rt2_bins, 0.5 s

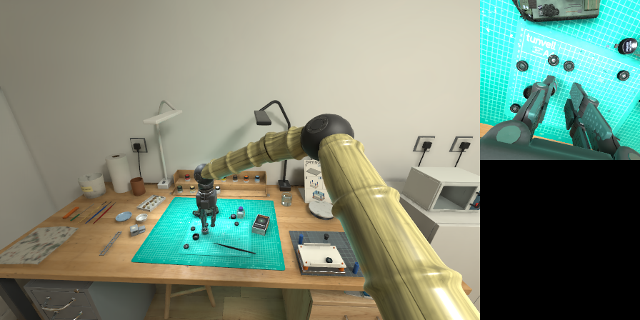R 834 14 74, -2 -1 -100, -20 -98 1, 28. Base. Camera 142 -15 647, 91 -15 -38, -16 -99 0

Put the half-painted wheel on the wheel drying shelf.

0 160 185 111 128 128 128 191 128 128 128
